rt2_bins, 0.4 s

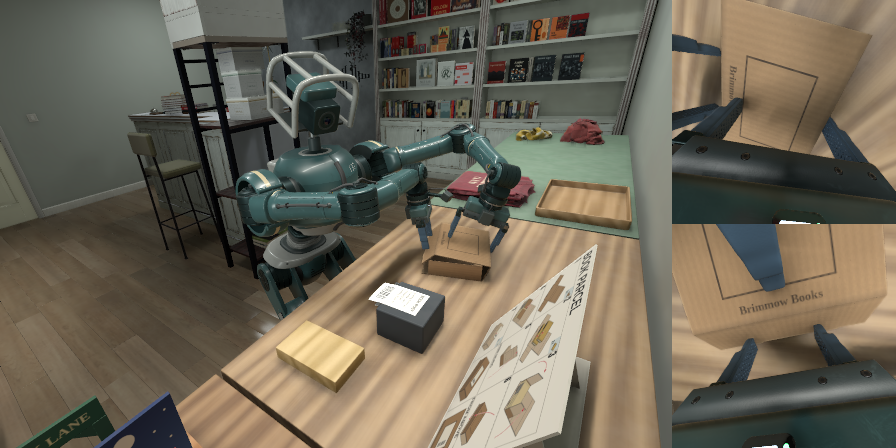R 303 191 56, 19 9 -98, 49 -87 2, 80. L 415 247 66, -27 -15 -95, 83 47 -31, 110. Base. Camera 841 -585 546, -71 56 -42, 65 76 -8

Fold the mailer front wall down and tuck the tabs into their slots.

0 132 130 115 131 124 128 70 125 126 124 137 110 129 0 128 128 128
